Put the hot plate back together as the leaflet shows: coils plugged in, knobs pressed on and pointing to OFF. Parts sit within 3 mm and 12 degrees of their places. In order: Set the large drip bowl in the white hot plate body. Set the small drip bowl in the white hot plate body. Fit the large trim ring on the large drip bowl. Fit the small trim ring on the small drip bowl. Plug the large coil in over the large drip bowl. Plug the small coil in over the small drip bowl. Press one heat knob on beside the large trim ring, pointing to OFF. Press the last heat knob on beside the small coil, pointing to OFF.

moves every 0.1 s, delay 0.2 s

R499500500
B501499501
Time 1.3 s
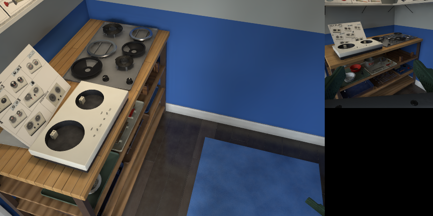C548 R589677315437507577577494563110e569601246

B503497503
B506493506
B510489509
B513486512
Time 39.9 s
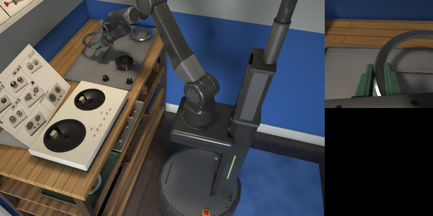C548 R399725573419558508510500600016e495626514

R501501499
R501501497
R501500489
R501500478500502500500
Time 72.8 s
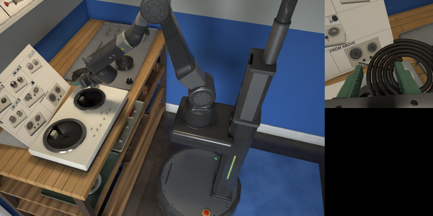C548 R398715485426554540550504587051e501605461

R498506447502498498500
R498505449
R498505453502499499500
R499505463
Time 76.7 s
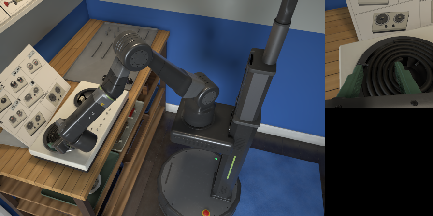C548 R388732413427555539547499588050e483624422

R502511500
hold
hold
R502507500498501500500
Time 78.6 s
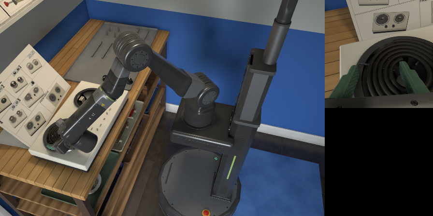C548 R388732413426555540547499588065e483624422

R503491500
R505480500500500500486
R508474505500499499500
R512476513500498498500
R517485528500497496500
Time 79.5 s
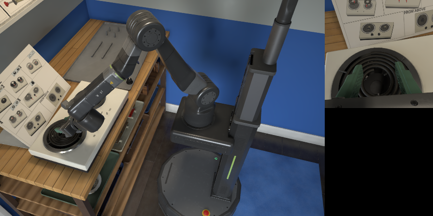C548 R396721427428559535541495591051e494613433

R525502549500496495500
R525502549500497496500
R524502548499498497500
R524502548499499497500
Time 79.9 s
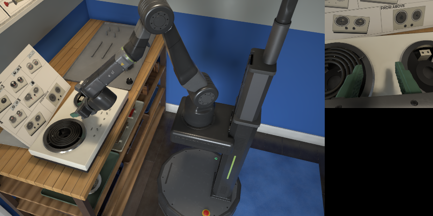C548 R405721446430564530533492594051e501606446

R525503549499499497500
R525503549498500498500
R525503548498501499500
R525504547
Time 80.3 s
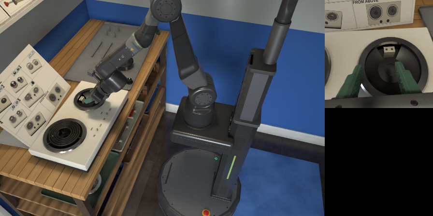C548 R416722470432568527530493595051e509602457

R525505548499502500500
R524504548498503501500
R524504547e496504528
R522504543499502501500e494506523
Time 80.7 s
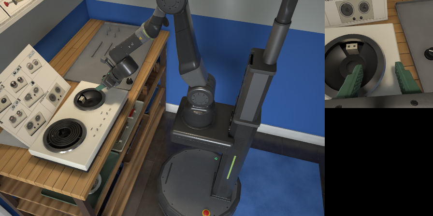C548 R426723492433569526532495595051e516599466

R519503538499503502500e490506517
R517503535500503502500e491506519
R520502542501503503500e492507525
R523502548501503503500e493507529
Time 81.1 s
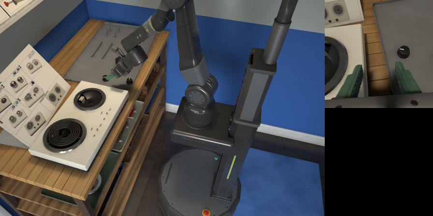C548 R433723509432569526535498594051e520599474

R523501549500503504500
R522501548501502504500
R522501547502502504500
R520501542502502504500
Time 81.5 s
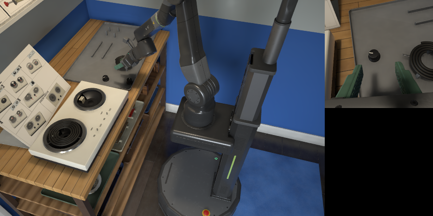C548 R443723532430564530539500592051e522600483

R515500531502501504500
R510501519
R505501508
hold
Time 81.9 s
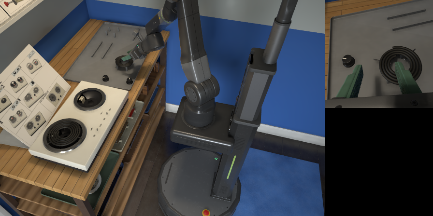C548 R450723549427560532540500591051e524603494

hold
hold
hold
R501501497
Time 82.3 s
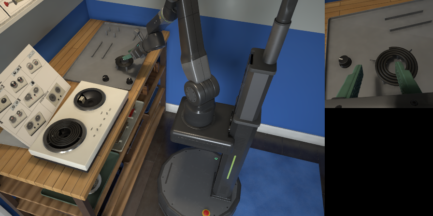C548 R451723550427560533541500591051e524603495

hold
hold
hold
R495508501500501500500
R489516504
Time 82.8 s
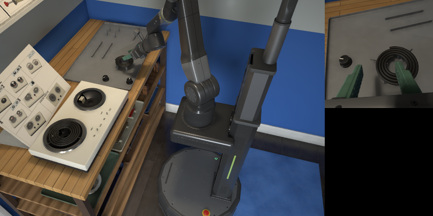C548 R451723549427560533541500591051e524603495

R483524507
R481528508500501501500
R483527508
R487522506
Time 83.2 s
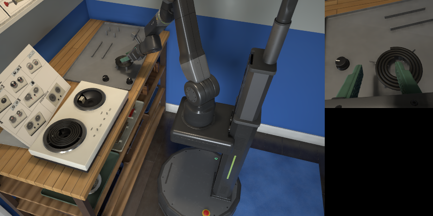C548 R446729551427560533542500591051e519607502

R492517503
R496514501
R498512500
R498511500
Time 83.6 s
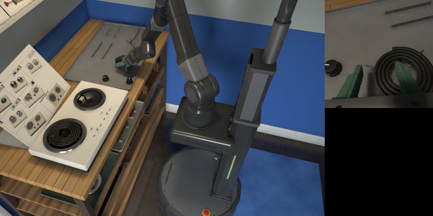C548 R439739555427559534542500591051e511615511

hold
R501502499
hold
hold
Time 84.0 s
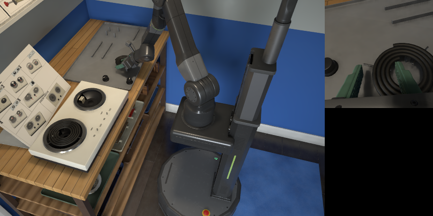C548 R438743555427559534542500591051e509618515

R501501499500500500460
R501500499500500500460
R501500498500500500460
hold
R501501499500500500460
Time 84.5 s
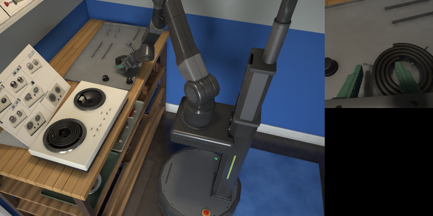C548 R438743555427559534542500591051e509618515

R501501499
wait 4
R501494499
R501485499
R501474497501500500500
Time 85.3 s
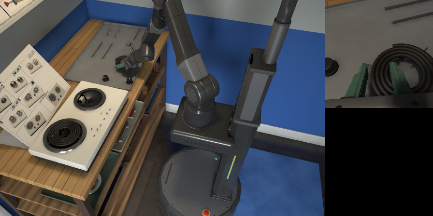C548 R438743555427559534542500591035e509618515

R500467495
R498463491
R496463487
R495465483
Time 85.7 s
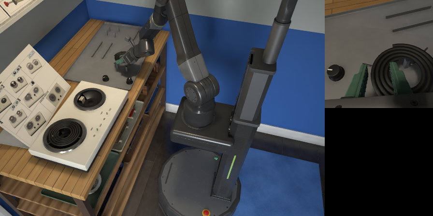C548 R438733554427559534542500591035e513611506

R495469482
R496477485
R498486490
R500495495
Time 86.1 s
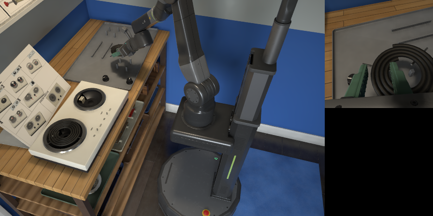C548 R435717548427559534542500591035e519603490

hold
hold
R502501499
R502501497
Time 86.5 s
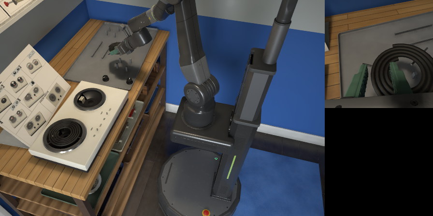C548 R434713546427559534542500591035e521601485

R500500490500501500500
R499499481
R497497469500502500500
R495497460500502500500
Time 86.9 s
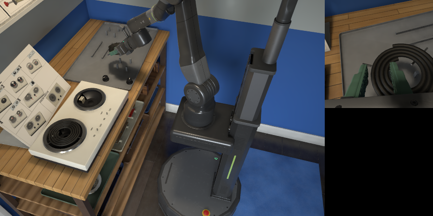C548 R434713543428560535543500590035e521601484

R493497454500501500500
R492498452500501500500
R492500451500501500500
R493503451
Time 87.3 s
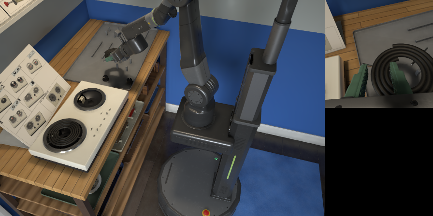C548 R431710526429560536546501589035e524598475

R492506452
R492509452
R492511453
R492513454
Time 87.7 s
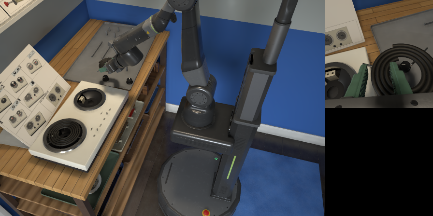C548 R427711504429560537547500588035e525597467

R493515456
R494514460
R496511470501499500500
R498508481
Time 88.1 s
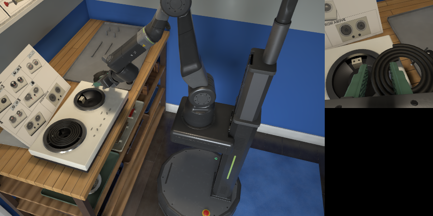C548 R423716484429560537547500588035e518599460

R500504492
R501501498
hold
hold
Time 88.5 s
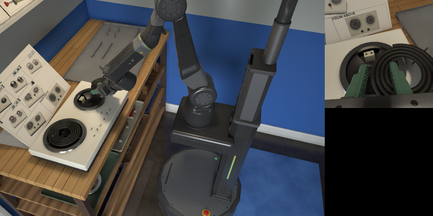C548 R421719477429560537546500589035e513600457

hold
hold
R502501501
hold
R502501501
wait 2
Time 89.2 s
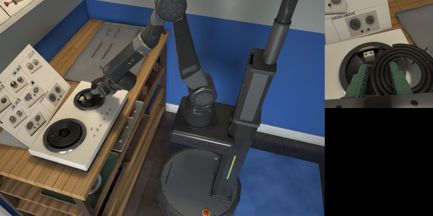C548 R421719477429560537546500589035e513600457

R494501496
R484502491
R474503486
R469504484
R475506487
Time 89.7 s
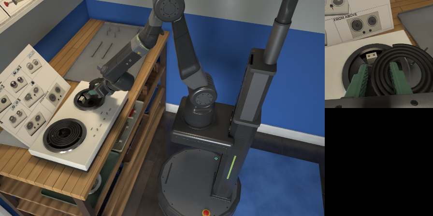C548 R418719476429560537546500589035e510601456

R484508491499500501500
R493509495
R498510498
R501511499
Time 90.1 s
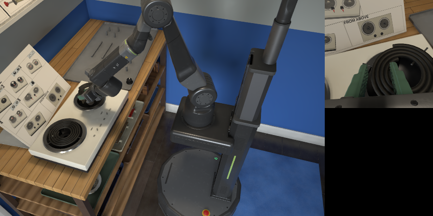C548 R406722470429560537546500589035e501605454

R502512500
R502512500
R502512500
R502511500
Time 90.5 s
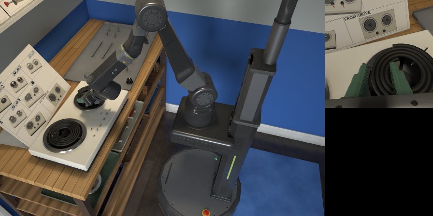C548 R405726469429560536546501589035e497608452

R502511501
hold
R502503500
hold
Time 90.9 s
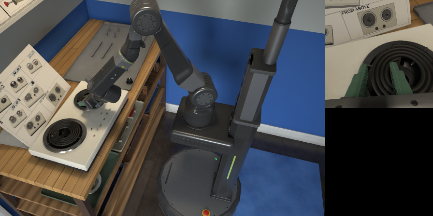C548 R405731469429560537546501589035e492610451

hold
R502505500498500500500
R502508500497500501500
R502510500
R502512500496500501500
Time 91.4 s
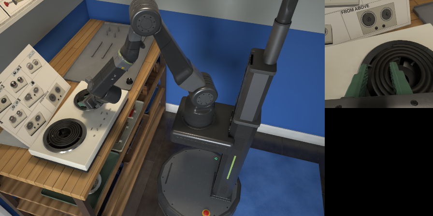C548 R405731469428559537546500589035e492610451

hold
hold
R502508500498500498500
R502504500500500497500
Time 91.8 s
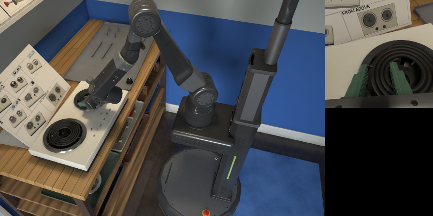C548 R405731469427558537546502589035e491611450

R502501500
R502498501
hold
hold
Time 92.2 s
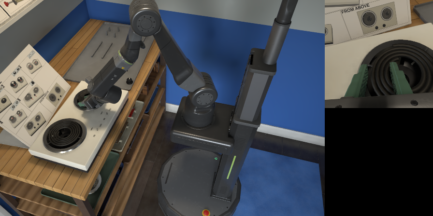C548 R405732469429560537546501589035e492611451

R502499501
R502501501500500501516
hold
hold
hold
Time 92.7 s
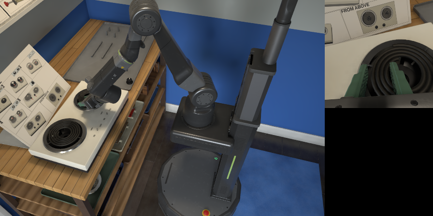C548 R405732469429560537546500589035e492610451

hold
hold
hold
hold
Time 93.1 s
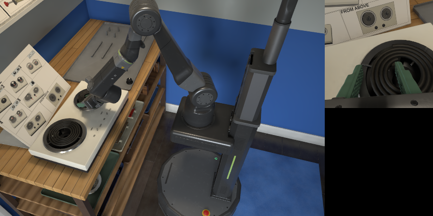C548 R405731470429560537546501589051e492610451

R503492499
R505481499
R509475502500499500500
R514476508501497499500
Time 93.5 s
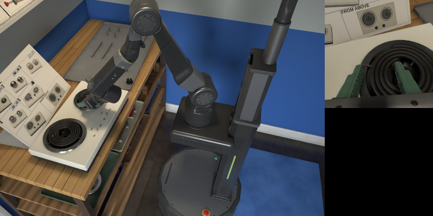C548 R405730469429560537546501589051e494609451

R523487519501492496500
R532499530501487493500
R537506536501486492500
R538509536500486493500
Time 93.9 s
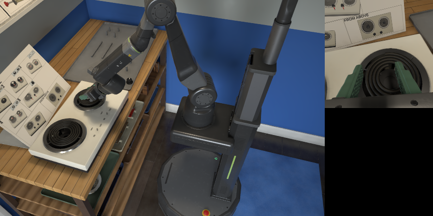C548 R411721473428561533541498591051e506603457

R538510536500487495500
R538510536500488496500
R538511536499489497500
R537511536499490498500
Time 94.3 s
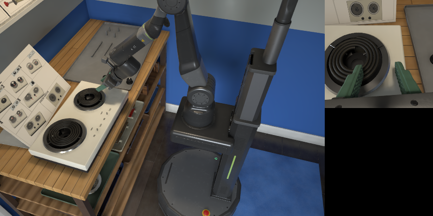C548 R426722489429569518520495598051e517599467

R536511536499491500500
R536512536498491501500
R536512536498491502500
R536512536498492504500
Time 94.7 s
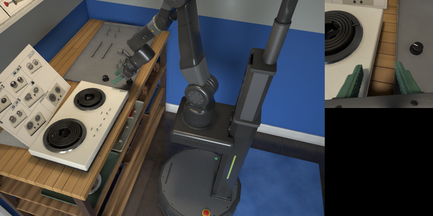C548 R442726506429570506504496600051e522599477

R534511534498493505500
R531510532498493506500
R524508524499495506500
R516505515499497504500
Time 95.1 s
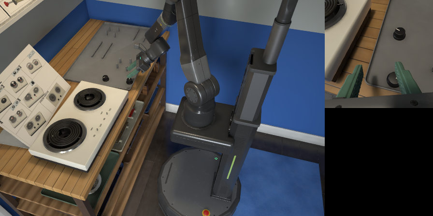C548 R457730522425566494491499600051e523603494

R507502506500499502500
R503501501500500501500
R501501499
hold
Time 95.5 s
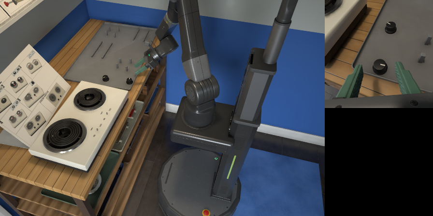C548 R464732530421561489486500599051e525607505

hold
hold
R501501498
hold
R501500498
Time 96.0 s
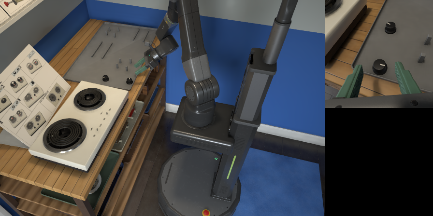C548 R464732530421561489486500599051e525607506

hold
hold
hold
R496507498500499500500
R490513497
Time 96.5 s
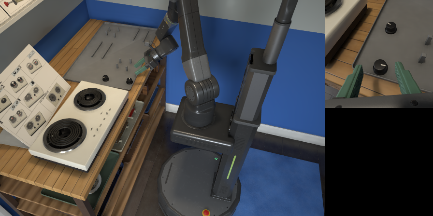C548 R464732529421561489486500599051e525607505

R483520497500499500500
R480524496501498500500
R483522496
R489517497500499500500
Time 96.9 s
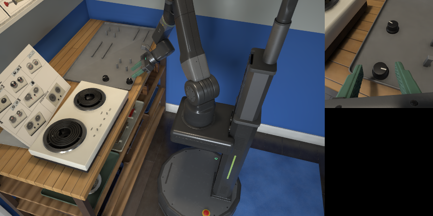C548 R458739529422561487484500599051e520611510

R494514498
R497513498
R498511498
R498510499
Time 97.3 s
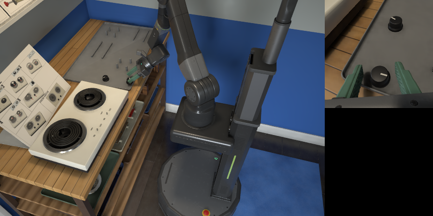C548 R453746528422561486482500598051e513617516

hold
R501502499
hold
hold
